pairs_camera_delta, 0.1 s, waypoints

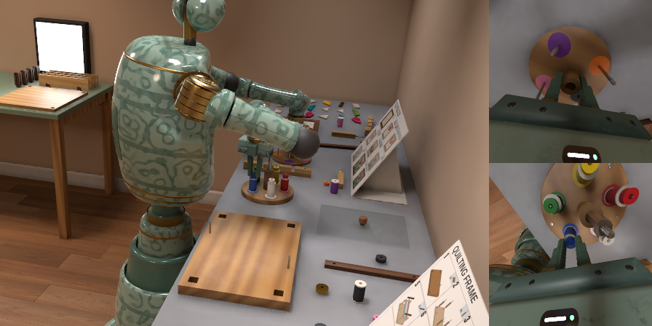R 33 33 1757, -6 92 38, 93 19 -32, 18. L 196 -51 2121, -7 92 38, -68 -32 66, 31. Base. Camera 778, 6 -92 -38

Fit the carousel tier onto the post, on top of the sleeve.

R: position x=+0 y=+1 z=+0 grip=-4 | L: position x=+0 y=-1 z=+1 rotation rx=+0.3 ry=+0.1 rz=-0.1 grip=-11 | base forward=+0 left=-1 turn_left=+0.1
